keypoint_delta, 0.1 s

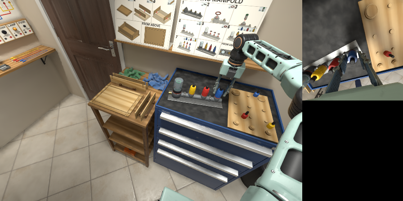R 398 512 563, 0 100 0, 90 0 -43, 41. Base. Camera 608, 0 72 69, 100 0 0

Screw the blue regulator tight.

R500500500515500493485500507 B500500500
